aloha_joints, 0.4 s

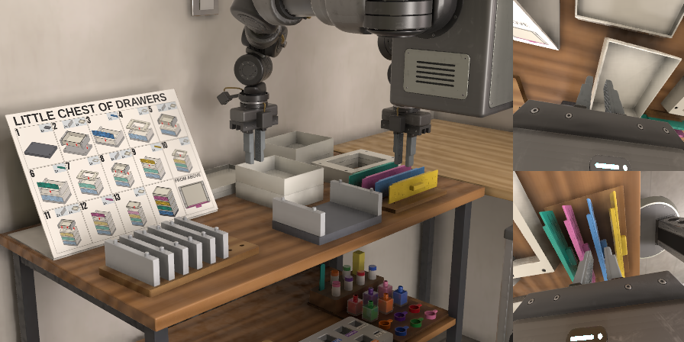R joints 90 39 -124 127 -62 -20 87, 371 -269 871, 0 0 -100, -100 6 0, 21. L joints 89 -11 -123 50 -63 20 -27, 601 8 892, -1 0 -100, -7 -100 0, 21. Torso joints 800. Camera -587 1286 1361, 65 -71 -28, -74 -68 0
[1.557, -0.195, -2.155, 0.879, -1.094, 0.353, -0.477, 0.19, 1.563, 0.674, -2.160, 2.217, -1.080, -0.349, 1.516, 0.19, 0.800]

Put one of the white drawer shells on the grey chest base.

[1.549, -0.201, -2.161, 0.865, -1.087, 0.351, -0.479, 0.19, 1.563, 0.675, -2.160, 2.217, -1.079, -0.349, 1.514, 0.19, 0.800]
